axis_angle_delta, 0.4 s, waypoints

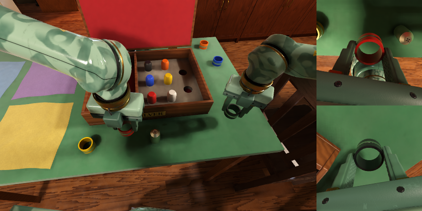R 481 -212 70, 0 0 -100, -38 -93 0, 44. L 364 116 118, 1 0 -100, 1 -100 0, 44. Base. Head 6 54. Camera 182 7 482, 58 6 -81, 10 -100 0

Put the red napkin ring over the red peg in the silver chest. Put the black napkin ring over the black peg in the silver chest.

right position: 1.7 -0.2 7.5; gripper: 3.9
left position: 15.7 -4.7 0.9; rotation: 0.50 0.79 -0.35 0.1; gripper: 3.9
